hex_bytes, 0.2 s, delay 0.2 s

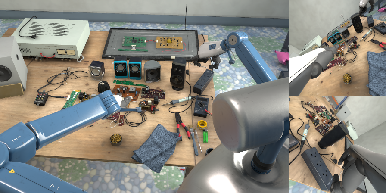R 330 1037 1296, 1 96 27, -97 -6 24, 25, tips 23 33 156, 24 97 157, 9 62 106, -14 57 94, -30 55 84. L -136 962 816, 0 100 0, 9 0 -100, 42, tips 79 -148 105, 38 -203 137, 6 -218 145, -25 -206 139, -57 -175 121. Camera 1575, -1 70 71, 100 2 0

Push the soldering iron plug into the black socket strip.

7898E0893781702697E448058287F38077EB7F88008007EF8008007F2800800800800800800800800800B08800800800800800800800800800800800800800800800
